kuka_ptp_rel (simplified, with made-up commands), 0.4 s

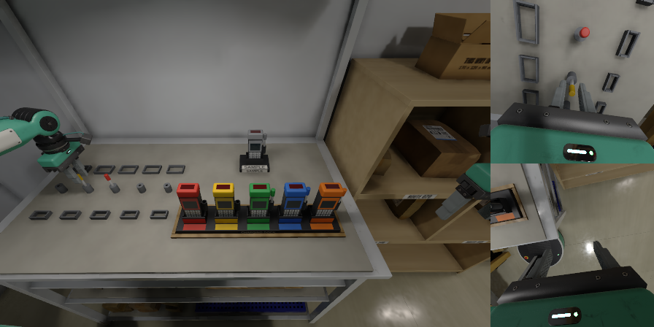R joints 113 87 -97 126 -80 102 -145, 403 -433 219, 0 -1 -100, 8 -100 1, 80. L joints 94 75 -100 84 92 -84 -77, 560 595 87, -1 0 -100, -100 -8 1, 24. Torso joints 614. Base. Camera 137 6 571, 74 5 -68, 7 -100 0

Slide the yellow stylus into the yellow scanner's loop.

L: PTP_REL {A1 -0.28, A2 -0.10, A3 -0.03, A4 -0.09, A5 0.00, A6 0.26, A7 0.01}
